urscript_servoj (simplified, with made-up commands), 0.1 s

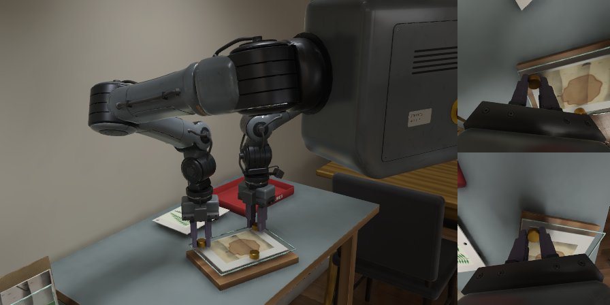R joints 80 3 -116 76 -62 -3 51, 453 2 58, -1 0 -100, -92 -40 0, 25. L joints 75 33 -108 93 -65 -13 -55, 444 178 58, -1 0 -100, -40 -92 0, 25. Torso joints 641. Base. Camera -587 641 682, 84 -45 -32, -47 -88 -1
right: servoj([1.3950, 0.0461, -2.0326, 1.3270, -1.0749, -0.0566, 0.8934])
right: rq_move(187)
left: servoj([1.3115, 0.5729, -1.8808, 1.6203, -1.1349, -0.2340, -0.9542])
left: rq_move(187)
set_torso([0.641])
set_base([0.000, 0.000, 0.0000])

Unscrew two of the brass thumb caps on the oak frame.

right: servoj([1.4489, 0.0236, -2.1221, 1.3530, -0.9989, -0.0024, 0.4691])
right: rq_move(254)
left: servoj([1.2591, 0.5838, -1.7983, 1.6106, -1.1791, -0.2791, -0.5015])
left: rq_move(255)
set_base([0.000, 0.000, 0.0001])
